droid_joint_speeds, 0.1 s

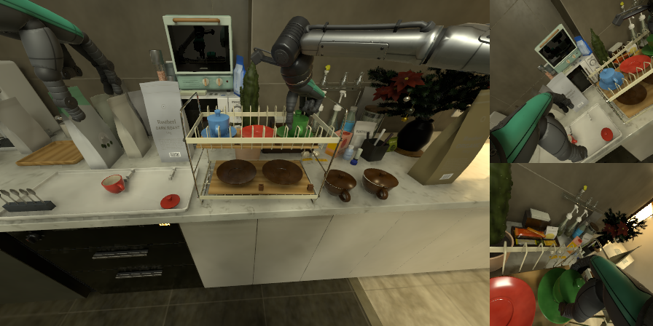R joints 126 24 -108 77 79 -94 92, 608 -154 280, 2 -2 -100, 71 -71 3, 54, tips 15 14 124, 24 82 125, 7 82 125, -11 43 56, -22 42 51. L joints 112 70 -57 122 83 -99 48, 420 247 398, 17 1 -98, -98 0 -17, 76, tips 15 -1 125, 24 -92 125, 7 -92 125, -10 -40 66, -21 -39 60. Torso joints 260. Base. Head 0 30. Camera 139 0 469, 81 0 -59, 0 -100 0

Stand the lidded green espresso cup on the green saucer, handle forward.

[0.00, 0.00, 0.00, 0.01, 0.00, 0.00, 0.00, 0.58, -0.005, -0.086, 0.010, 0.005, 0.045, 0.005, 0.000, 0.055, 0.010, 0.000, 0.000, 0.000, 0.000, 0.000, 0.000, 0.00, 0.00, 0.00, 0.00, 0.00, 0.00, 0.00, 0.20, 0.000, 0.000, 0.000, 0.000, 0.000, 0.000, 0.000, 0.000, 0.000, 0.000, 0.000, 0.000, 0.000, 0.000, 0.000, 0.000, 0.000, 0.000, 0.00, 0.00, 0.00]
